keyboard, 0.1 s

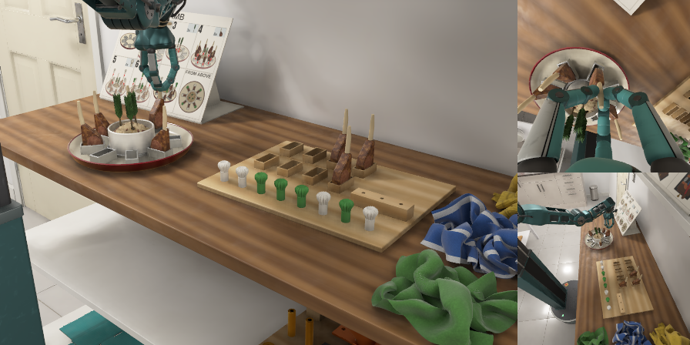R -246 415 1494, 7 100 -6, 80 -10 -59, 3, tips 0 -17 151, 6 4 151, -5 3 150. Base. Camera 1415, 0 40 92, 100 1 0

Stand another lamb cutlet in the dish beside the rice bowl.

> f2 x3
